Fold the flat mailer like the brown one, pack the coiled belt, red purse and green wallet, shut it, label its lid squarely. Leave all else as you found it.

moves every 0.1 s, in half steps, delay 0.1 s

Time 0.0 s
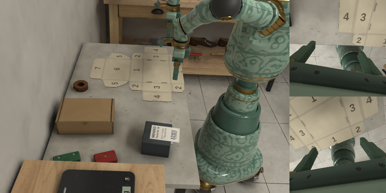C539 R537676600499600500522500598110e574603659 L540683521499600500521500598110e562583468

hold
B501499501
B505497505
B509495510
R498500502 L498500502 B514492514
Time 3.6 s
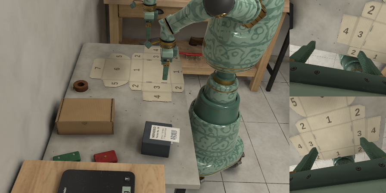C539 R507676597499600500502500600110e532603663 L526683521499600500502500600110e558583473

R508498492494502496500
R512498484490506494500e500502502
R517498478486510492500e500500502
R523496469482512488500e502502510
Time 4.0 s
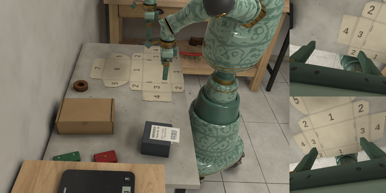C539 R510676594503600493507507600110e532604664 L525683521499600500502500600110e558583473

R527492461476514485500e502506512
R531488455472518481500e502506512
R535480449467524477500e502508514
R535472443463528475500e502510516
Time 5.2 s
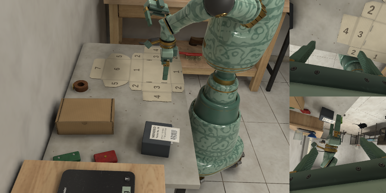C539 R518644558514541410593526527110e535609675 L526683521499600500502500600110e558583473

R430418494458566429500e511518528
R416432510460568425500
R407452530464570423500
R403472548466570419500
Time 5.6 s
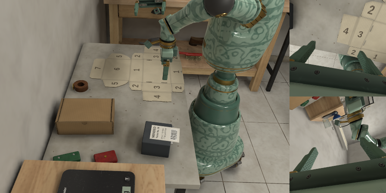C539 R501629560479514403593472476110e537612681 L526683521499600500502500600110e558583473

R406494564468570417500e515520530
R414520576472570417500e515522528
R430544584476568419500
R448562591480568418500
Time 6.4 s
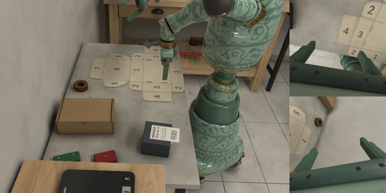C539 R479650597431552449464415461110e544618692 L526683521499600500502500600110e558583473

R550580583502550432500e512504518
R564572578506544438500e512506516
R572562574511538442500e514506518
R576548566513534448500e512502516
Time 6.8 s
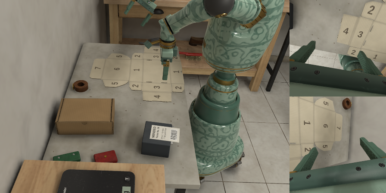C539 R492667615451582472419445480110e548620697 L526683521499600500502500600110e558583473

R580540560513530452500e510504512
R577532554515524456500e510504512
R569520546515520462500e508502510
R565514540513516466500e508500510
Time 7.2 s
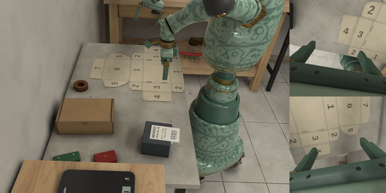C539 R508674627476596488403475494110e550621700 L526683521499600500502500600110e558583473

R559510537511512472500e508502508
R549504533511510476500e506502506
R541502525509508480500e504502504
R532502519508504486500e504502504
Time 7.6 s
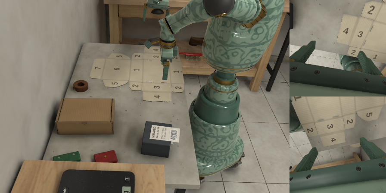C539 R519675634494600497400494500110e552621702 L526683521499600500502500600110e558583473

R524500515506502488500e502502502
R514498510504502492500
R506498504
hold
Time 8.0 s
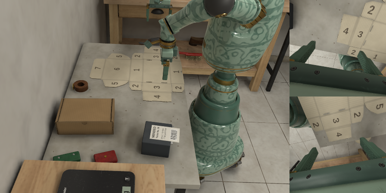C539 R523675636500600500400500502110e553621702 L526683521499600500502500600110e558583473

R502500500
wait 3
L500496494
L498494482498498502500
L495490470496496502500
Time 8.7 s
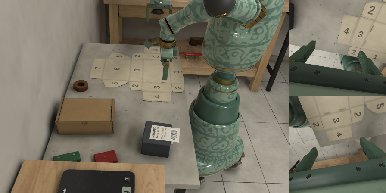C539 R523675636500600500400500502110e553621702 L525683519499600500501500600110e559583472

L495484460496496504500
L497482448494496504500e533492479
L501482442494496504500e539486479
L502480436496494504500
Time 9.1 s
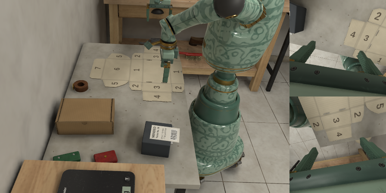C539 R523675636500600500400500502110e553621702 L524679508496600496498504600110e567581467

L506478432496494502500
L512482432496494502500
L516486436498494502500
L521492441502496500500e561522468
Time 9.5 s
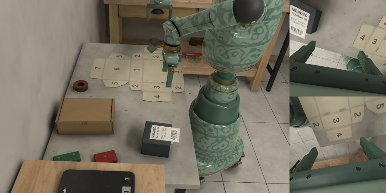C539 R523675636500600500400500502110e553621702 L526676494494600494494506600110e577583461

L525498451504500500500
L527506465506504498500e557542471
L528514481510508498500e549552475
L524522497514512498500e543564477
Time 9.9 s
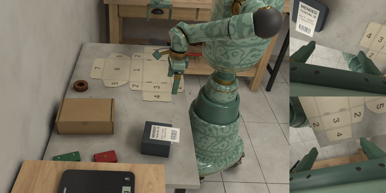C539 R523675636500600500400500502110e553621702 L532676484494600500495500600110e594593452

L518526516516518498500e530578481
L513528532518524498500e518584488
L505528548518530498500e502586494
Re500502500 L498524562518536500500e484584500
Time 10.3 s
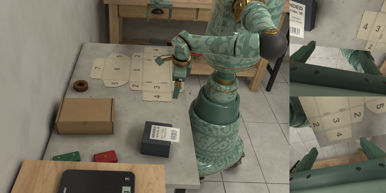C539 R523675636500600500400500502110e553621702 L535683491498599514513486598110e598611449

L492520572516540502500e472576507
L486512580514546504500e456568513
L482506586512552506500e442560519
L480498587508554508500e435548526
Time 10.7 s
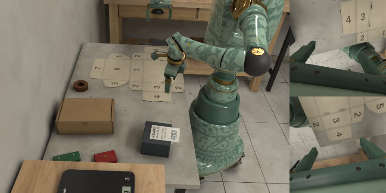C539 R523675636500600500400500502110e553621702 L533686506502597525541477588110e592624451

L480492583504554508500e431534528
L482488578502556510500e427522532
L482484572498556512500e427510534
L484480562494554512500e429498536
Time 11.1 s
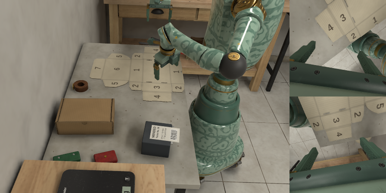C539 R523675636500600500400500502110e553621702 L528684526507597524579480558110e572632459

L485478554490552512500e431488538
L487478544488548510500e437480536
L487480536488542510500e445476533
L487482528488538510500e453474531
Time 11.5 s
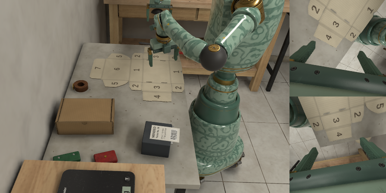C539 R523675636500600500400500502110e553621702 L524680536506599514596490526110e558628467

L489482522486534510500e461474527
L490482516486528508500e467474525
L492484512488522506500e474476519
L492488508492518506500e482482514
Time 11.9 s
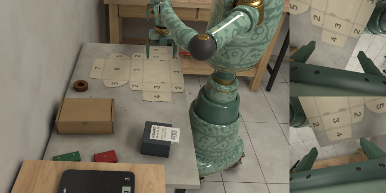C539 R523675636500600500400500502110e553621702 L522676540502600503600498504110e550623473

L496492504494512504500e488488510
L498496502496506502500e494494504
hold
hold
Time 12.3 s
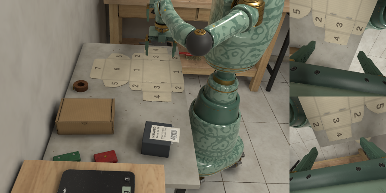C539 R523675636500600500400500502110e553621702 L521675541500600500600500498110e548621475

hold
R500504500 L502504500
R500518500e494506500 L500518500e496504498
R500534500e490516502 L500534500500500498500e492516498
R500546500500500498500e490528502 L500546500e490530496
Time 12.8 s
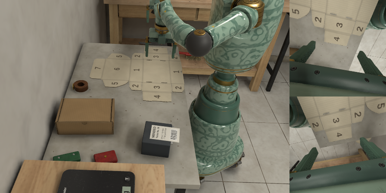C539 R523680636500600500400500502110e552623702 L521680541501600500600499498110e547623474

R500550500e490532502 L500548500e492534496
R502544500e490532502 L500544498e492532496
R504534500e490530504 L502536500e492528496
R502522500e492520504 L502522500e492520496
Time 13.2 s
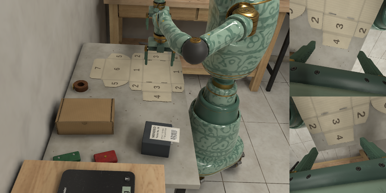C539 R523690636501600500400501502110e550630703 L521690541501600500600499498110e545630474

R502508500e496504502 L502506500500500502500e494506498
R502498500
hold
hold
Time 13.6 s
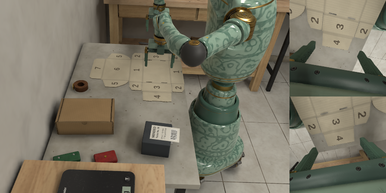C539 R523691636500600500400500502110e549631703 L521690541500600500600500498110e545631473

hold
R486518502502502502460 L486518496498500500460
R470536505506502502460 L472538495494500500460
R454554507508500500460 L456558493492498498460
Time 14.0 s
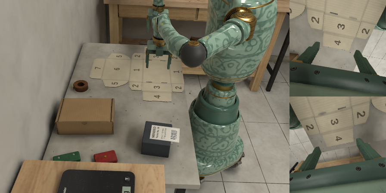C539 R520695636500600502400500503070e548633702 L518695540500600498600500498070e544633475

R444568509510500500460 L446570489490498500460
R440574510512500502460 L442576487490498500460
R440574510512500502463 L442576489490500500470
R442572509510500502500 L444574489488500502500
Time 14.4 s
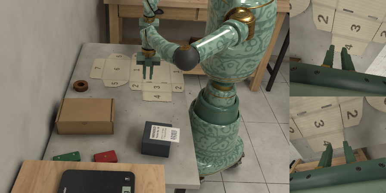C539 R507711639501599511400500503000e542642694 L506711537501600490600499499000e539642482

R444570507510500504500 L446574491490498502500
R462564503 L464566497494498502500
R484552496502500502500 L484554502496500502500
R496534494 L496534506
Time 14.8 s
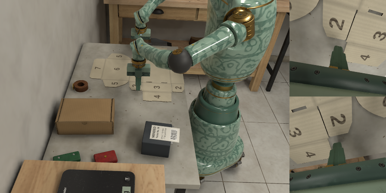C539 R499725639500599516400500503000e540650687 L497726536501599484600499500000e537650489

R500518490 L500518508
R500508486 L500508512
R500502484 L500502516
R500500488 L500500514
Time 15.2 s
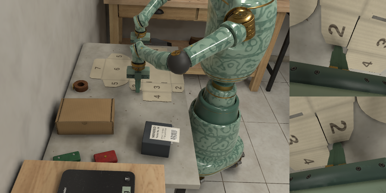C539 R498727637500599516400499503000e539651684 L497729538500599483600500500000e536652492

R500496492 L502498510
R502492490 L502494510
R502490490500500500500 L502490510502500500500
R502484490506500500500 L502484510496500500500
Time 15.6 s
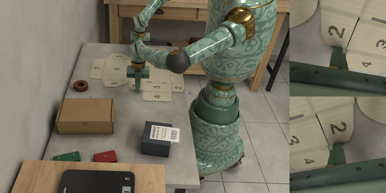C539 R498726637500598518400499503000e538651684 L497728539500598482600500500000e535651492

R502480488512500500500 L502478512488500500500
R502478486520500499500 L502476514480500501500
R502474484526500499500 L502474516474500501500
R502472482528500499500 L503472520472502501500
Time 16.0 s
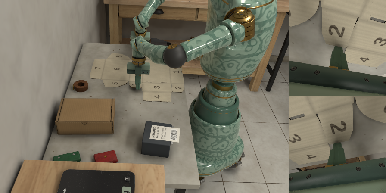C539 R498722636500594535400499503000e533647676 L497723539500594466600500500000e531647500

R502472482526500499500 L501472520474502501500
R502482492508500500500 L500482508492500500500
R500498508484500500500 L500498492516500500500
R500522518470500499500 L502520482530500499500
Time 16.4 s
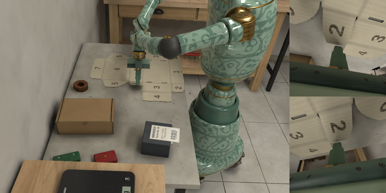C539 R498719636500591541400499503000e531644673 L497720540500591459600500500000e529645503

R503538520464500501500 L503538480534500499500
R502538512466500501500 L502540488534500499500
R500528502472498501500 L500530498528500499500
R500516492484500502500 L500516508516500500500
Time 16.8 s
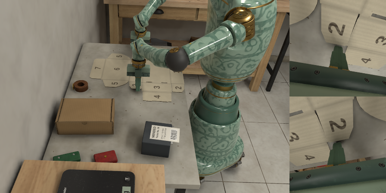C539 R498726638500598518400500502000e539651685 L497728537500598482600500499000e536651491

R500504486 L500504514
R500496488
R502490490
R504482488496498500500 L502500508502500500500
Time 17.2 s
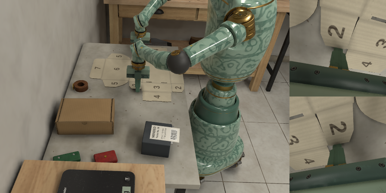C539 R498726637499599517400499503000e539651685 L497728538500599483600500500000e536652492

R502474484494498500500
R501468476490500500500
R501462468484500500500
R503460456478500499500
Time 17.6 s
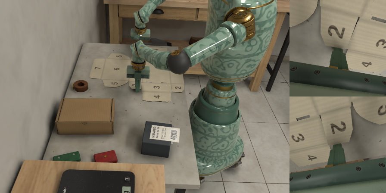C539 R498719634498599510400498503000e539648686 L497728538500599483600500500000e536652492

R503462446474500499500
R502470438474500501500
R500478436474500501500
R498492436474500501500
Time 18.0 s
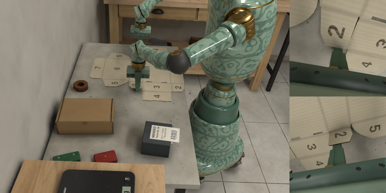C539 R498712621499600491400499503000e538648686 L497729539500599484600500500000e536652492

R498508438476500501500
R499524444488500500500
R501534450500500500500
R501540462506500500500
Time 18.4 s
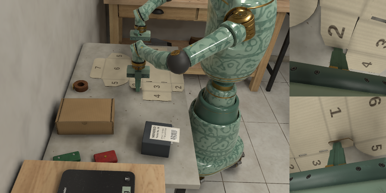C539 R498717609499598482400499503000e537653679 L497728539500599484600500500000e536652492

R501542474508500500500
R500534486
R500522494502500502500
R500514498
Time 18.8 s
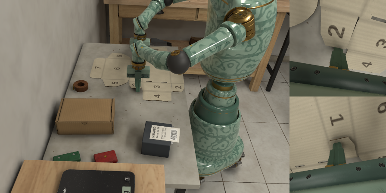C539 R498725605499599486400499503000e536657673 L497728539500599484600500500000e536652492

R502510498
hold
hold
L500498504
L500496506
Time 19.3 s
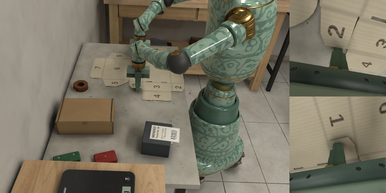C539 R498725605498599486400499503000e536657673 L497728539500599484600500500000e536652492

L500494508
L500490508
L500482510504500500500
L500474514506500500500
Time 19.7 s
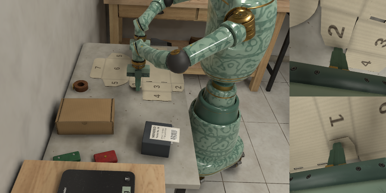C539 R498725605498599486400499503000e536657673 L497726540500599484600500500000e535651492

R500506498 L502468520510500500500
L503464528516500500500
L501460542522500499500
L501462552524500499500
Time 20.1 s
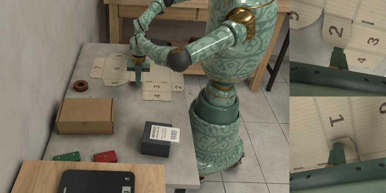C539 R498725605498599487400499503000e536657673 L497718545500600494600500500000e536648490

L504468562526500499500
L502476564526500499500
L502492566526500499500
L502510564524500499500
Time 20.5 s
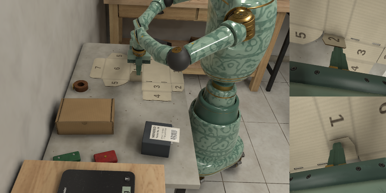C539 R498725605498599486400499503000e536657673 L498713559500599513600500500000e535649492

L501526558
L501536548500500500500
L501540536494500500500
L501540524494500500500
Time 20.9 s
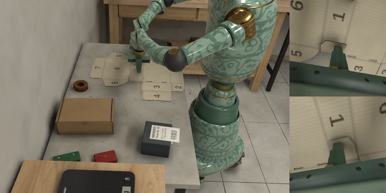C539 R498725605498599486400499503000e536657673 L498721570501599516600499499000e533655500

L500534514496498500500
L500526506
L500516502498500500500
L500510500
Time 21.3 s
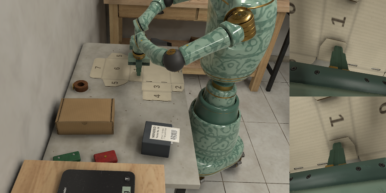C539 R498725605498599486400499503000e536657673 L498727572501599514600499500000e533658504

hold
R502502500 L500502500
R504490506 L502488496502500500500
R506472518 L504470488
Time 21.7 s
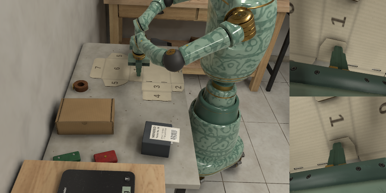C539 R498725605499599486400499503000e536657674 L498726572501599514600499500000e533657503

R509450536506500500500 L505450468492500502500
R511444552516500500500 L507444450482500502500
R512462562520500499500 L506460438480500501500
R510480564518500498500 L506480436482500498500
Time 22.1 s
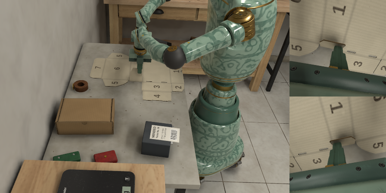C539 R500715616498600495400498503000e536649681 L499716562499600505600501500000e533649497

R507492556 L507492444
R505498542504500500500 L503498458
R505500522 L501498478
hold
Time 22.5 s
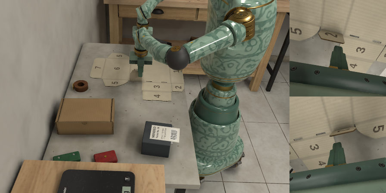C539 R501714625498600500400498503000e538647686 L500715553500600501600500500000e535647491

hold
hold
R522502507502500500500 L522504491496500500500
R546506515504500500500 L546508483494500500500
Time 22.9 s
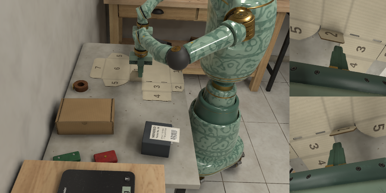C539 R501714625499600500400499503000e538647686 L500715552500600500600500500000e535647491

R569508520506500500500 L565508476494500500500
R583510526508500498500 L581512470492500500500
R589514528510500498500 L587514468490502500500
R591514530510500500500 L587514466490502500500
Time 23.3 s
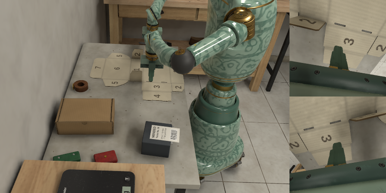C539 R519717631499600506400499503000e544647694 L518718546500600494600500500000e540647483

R591512530510500500500 L587514466490500500500
R591512528508500498500 L587514468490500500500
R591514528508500498500 L589514468492500498500
R585516526510500498500 L581516470492500498500
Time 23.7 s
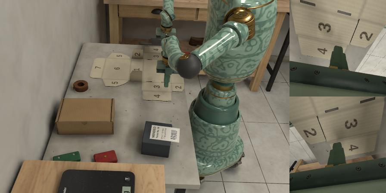C539 R540720637499599513400499503000e549648700 L538721539500599487600500500000e545648477

R556528515 L556528483494500498500
R528538503 L528538495496500500500
R510532496 L510532504
R502518492 L502518508
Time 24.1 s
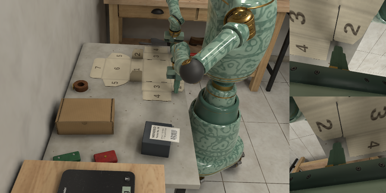C539 R547727639500599515400499503000e551653700 L546728537500599484600500499000e547653477

R500508486 L500508514
R500502482 L500502518
R500500488500500500500 L500500514
R500496492 L498498510
